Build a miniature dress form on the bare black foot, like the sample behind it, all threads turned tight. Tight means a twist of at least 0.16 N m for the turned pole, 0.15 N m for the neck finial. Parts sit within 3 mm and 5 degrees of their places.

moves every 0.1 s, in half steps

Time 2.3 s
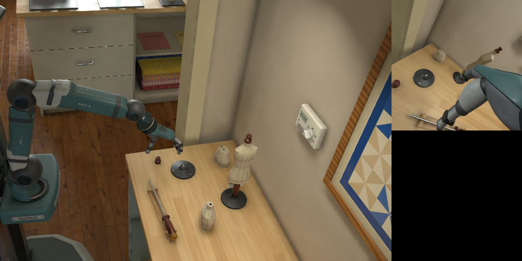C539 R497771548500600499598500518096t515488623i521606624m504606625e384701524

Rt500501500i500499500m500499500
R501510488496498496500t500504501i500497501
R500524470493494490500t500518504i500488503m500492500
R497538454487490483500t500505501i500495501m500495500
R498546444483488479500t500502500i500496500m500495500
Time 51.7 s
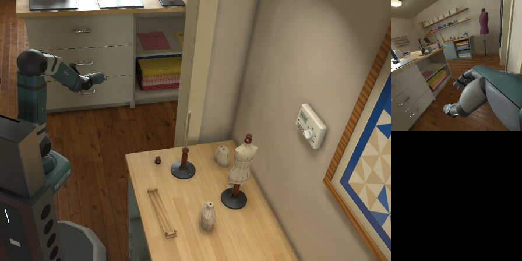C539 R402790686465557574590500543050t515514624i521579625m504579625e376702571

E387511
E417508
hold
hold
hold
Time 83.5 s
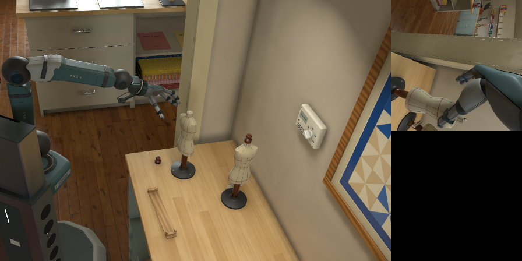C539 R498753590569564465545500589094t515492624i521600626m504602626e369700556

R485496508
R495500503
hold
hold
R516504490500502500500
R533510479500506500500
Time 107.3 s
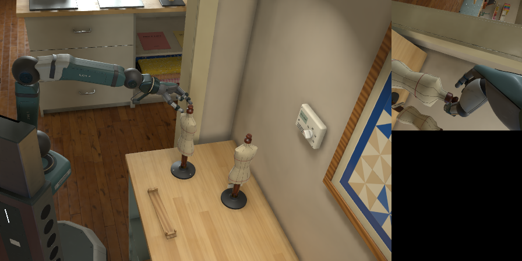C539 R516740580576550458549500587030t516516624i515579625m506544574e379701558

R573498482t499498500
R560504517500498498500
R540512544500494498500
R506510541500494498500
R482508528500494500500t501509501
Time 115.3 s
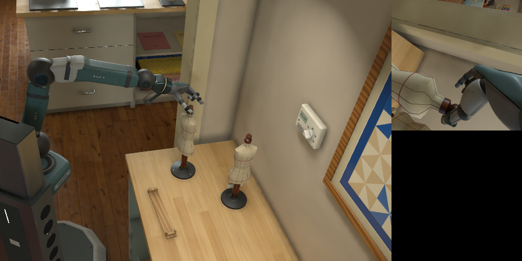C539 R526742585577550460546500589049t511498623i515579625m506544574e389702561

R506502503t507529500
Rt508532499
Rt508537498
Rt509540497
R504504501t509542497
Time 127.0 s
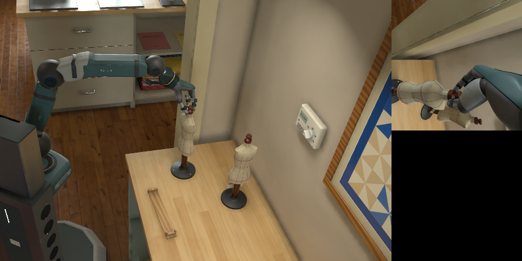C539 R519742579531588465575500566011t513528624i515563625m507545563e396704561

R503496494520526515500
R503496492520526515500
R501496492518526513500
R501496494519526511500
R501496496519528511500
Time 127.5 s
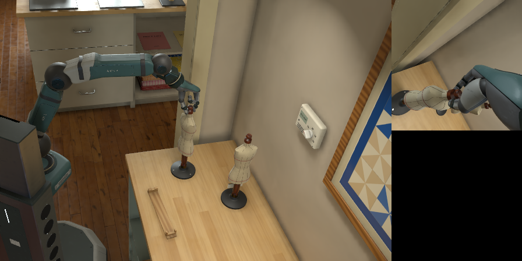C539 R520742578512597477589500546009t511529624i515562625m507545563e402706561

R501496496521528511500t508522493
R499496496519528509500
R499496496519530507500
R499496496520530505500
R499496496520530505500t512521493i503481493
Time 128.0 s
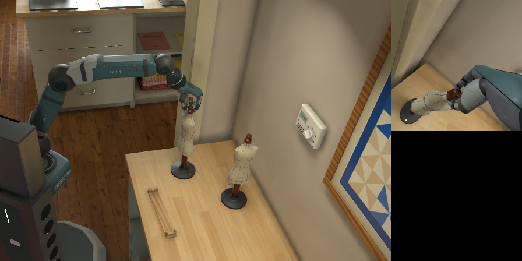C539 R520742578501600495598500520009t508530623i515562625m507545563e405707561

R499498496520530503500
R497498495520530501500t514521493
R497498495520530501500
R499498494520530501500
R497498493520530499500t514522493
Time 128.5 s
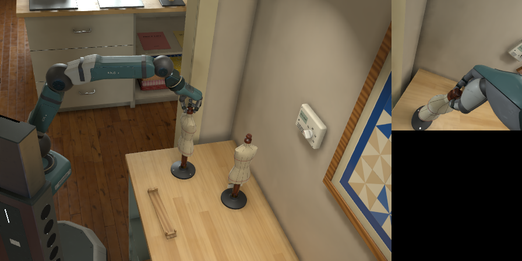C539 R520742578501599514600500492009t509530623i515563625m507545563e404706560

R497498493521530497500
R497500493521528495500
R495500493521528495500
R495500493523528493500
R495500493524528491500t515522493i503480493
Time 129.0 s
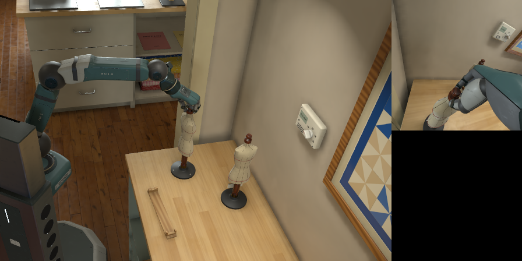C539 R520742578512594533594500467009t510530623i515564625m507545563e398704559

R495502493524526491500
R497502493524526489500
R497502493524524487500
R497504495524524487500
R497504495524522485500
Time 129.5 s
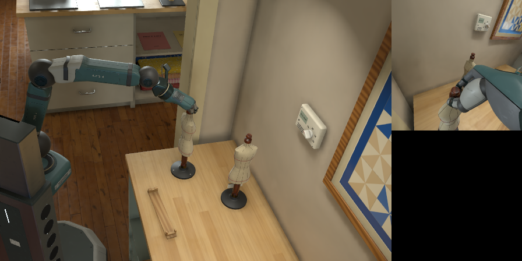C539 R520743578530582548585500447008t519531624i515564625m507545563e390702558

R497504495525520483500
R493502493525520481500t501518493
R493504493525518481500t496513495i504479492
R493502495520514485500t495512496i504478492
R493500495511506492500
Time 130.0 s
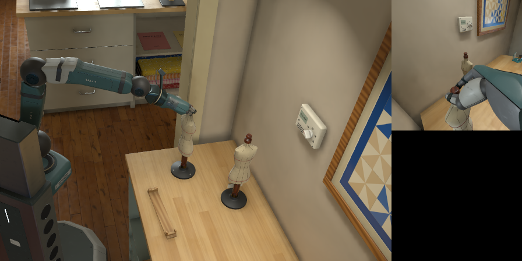C539 R520743578549565558576500435001t525536622i516561625m507544563e383701558

Rt494513495
hold
Rt493514495
R498498498500500500500
hold
Rt493515495
hold
R494500497t495510497i502487495
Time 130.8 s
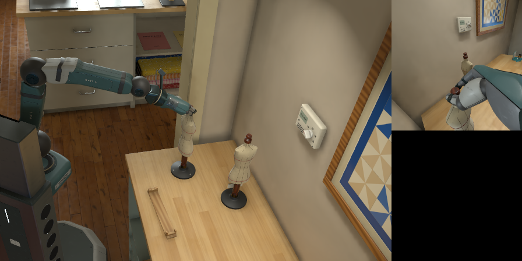C539 R520742578550564558576501435002t523535623i517560625m507544563e383701558

Rt499502499i500497499
Rt500499500i500501500
Rt500497500i500503500
Rt498494500i500506500m500500501
Rt493492501i499506500m500499506
Rt491491501i499506500m500498507
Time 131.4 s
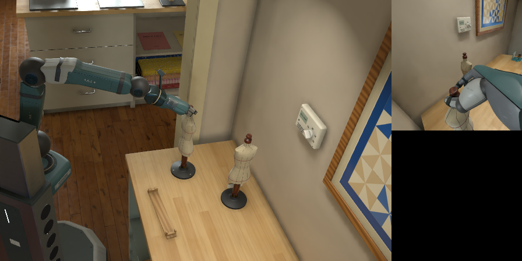C539 R520742578550564558576500434013t521527624i516568625m507544566e383701557

Rt490492501i499503500m499499507
R496496497t495490500i500508500m499500506
R482482483500502500500t499493500i500507500m500500502
R462468468500506500500t501494500i500507500m500500502
R439464461500506500500t501494500i500507500m500501502
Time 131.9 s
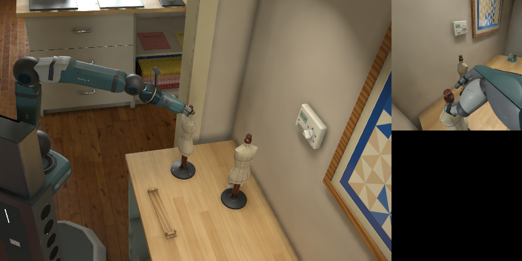C539 R514738573552564557574500432029t515516624i515577625m506543573e378700557

R427470463500506500500t501493500i500507500
R429478472500506500500t500494500i500506500
R440486481t500495500i500504500
R456492485
R471496490500502502500t500499500
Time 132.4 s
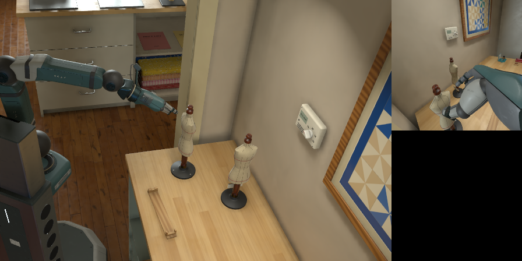C539 R498733567554564554571500429041t515508624i515585625m506544574e360701556

R486498496
hold
hold
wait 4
R502500502
hold
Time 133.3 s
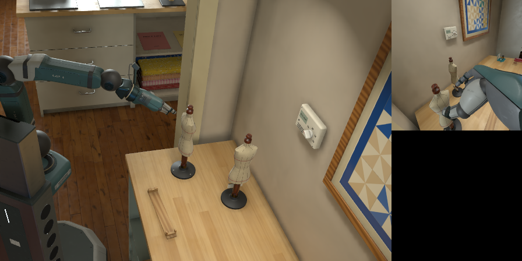C539 R497733567554564554571501429041t515508624i515585625m506544574e358701556

R500500500
hold
hold
hold
hold
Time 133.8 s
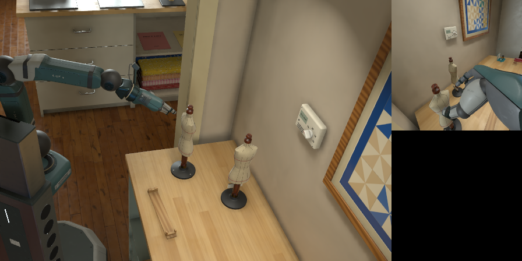C539 R497733567554564554571501429041t515508624i515585625m506544574e358701556

hold
hold
hold
hold
hold
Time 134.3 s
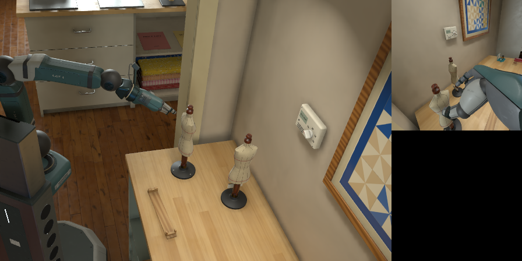C539 R497733567554564554571500429041t515508624i515585625m506544574e358701556

done
